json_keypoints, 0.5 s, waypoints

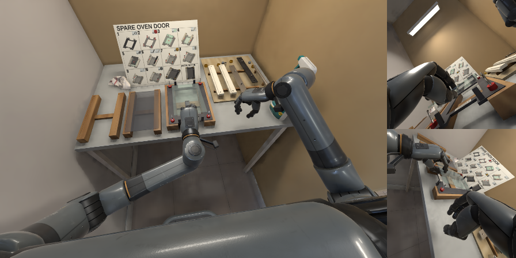R 498 -281 65, 0 0 -100, 71 70 0, 26, tips 17 26 123, 25 68 125, 6 68 125, -13 40 66. L 553 -58 51, 81 0 -58, -58 0 -81, 1, tips 17 -39 123, 24 -56 123, 6 -57 121, -14 -43 56. Base. Camera 121 -10 535, 57 -8 -82, -14 -99 0
{"right": {"points": [498.6, -280.1, 185.0, 482.1, -296.6, 65.1, 514.6, -264.4, 64.9], "thumb": [17.1, 25.7, 123.5], "index": [25.4, 68.0, 125.1], "middle": [5.6, 67.9, 125.1], "ring": [-13.1, 40.4, 66.5]}, "left": {"points": [454.9, -58.1, 120.2, 546.6, -57.9, 42.0, 558.8, -57.9, 59.2], "thumb": [17.3, -38.7, 123.3], "index": [24.3, -55.8, 123.0], "middle": [5.6, -56.9, 121.1], "ring": [-13.6, -43.3, 55.9]}, "base": [0.0, 0.0, 0.000]}

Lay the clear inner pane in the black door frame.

{"right": {"points": [498.9, -279.9, 184.9, 482.4, -296.5, 65.0, 514.9, -264.3, 64.8], "thumb": [17.0, 25.7, 123.5], "index": [25.3, 68.0, 125.1], "middle": [5.6, 67.8, 125.1], "ring": [-13.3, 39.9, 65.8]}, "left": {"points": [453.8, -58.7, 90.5, 545.7, -58.5, 12.8, 557.3, -58.5, 29.0], "thumb": [18.3, -47.1, 120.5], "index": [24.3, -53.0, 122.0], "middle": [5.6, -56.2, 121.7], "ring": [-13.4, -43.4, 56.0]}, "base": [-0.1, 0.0, 0.000]}
